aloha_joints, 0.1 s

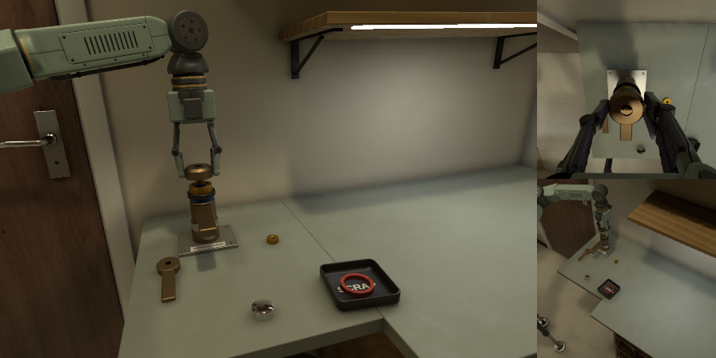R joints -38 113 80 92 67 99 -72, 722 -104 165, 0 0 -100, 25 -97 0, 54. Torso joints 581. Camera 86 -233 339, 95 -1 -31, -3 -100 -4
[-0.670, 1.967, 1.392, 1.612, 1.163, 1.724, -1.257, 0.45, 0.581]

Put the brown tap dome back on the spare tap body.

[-0.678, 1.940, 1.418, 1.648, 1.189, 1.689, -1.269, 0.39, 0.581]
